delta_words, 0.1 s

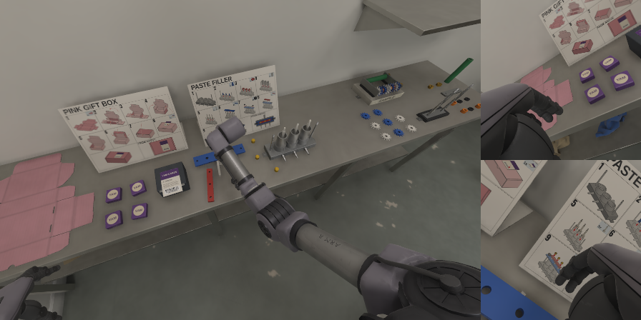R -76 675 512, 0 100 -1, -34 1 94, 64, tips 15 7 125, 24 86 126, 5 86 125, -11 40 66, -27 38 59. L -456 559 -34, 0 100 0, 56 0 -83, 96, tips 15 12 123, 26 -105 124, 5 -106 125, -16 -106 122, -40 -102 103. Base. Head -34 58. Camera 776, 0 85 53, 100 0 0

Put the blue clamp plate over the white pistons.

R left 11 down 27 near 1 tipaway 0 open 1t500500500i500500500m500500500r500500500l500500499 L right 0 tipaway 0 B500500500
